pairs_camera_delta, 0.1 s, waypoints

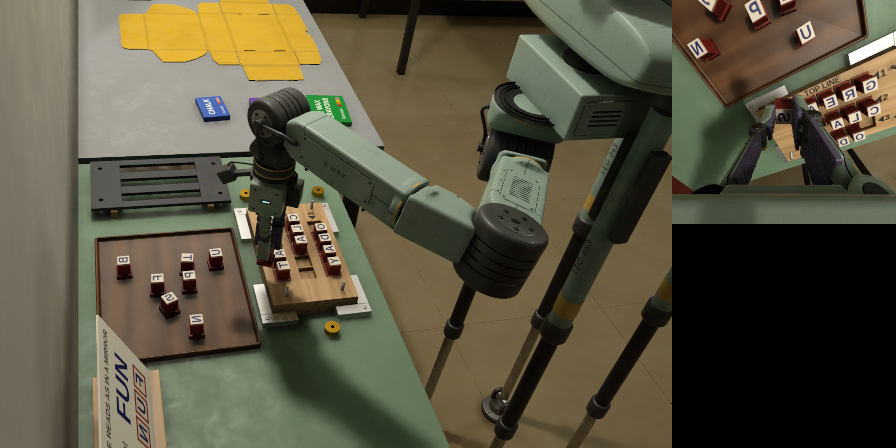R -115 33 1145, -14 76 63, 18 -61 77, 20. Base. Camera 879, 14 -76 -63

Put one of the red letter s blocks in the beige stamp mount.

position x=+12 y=-5 z=+7 rotation rx=+3.1 ry=-15.2 rz=-12.9 grip=-10 | base forward=+0 left=+0 turn_left=+0.0
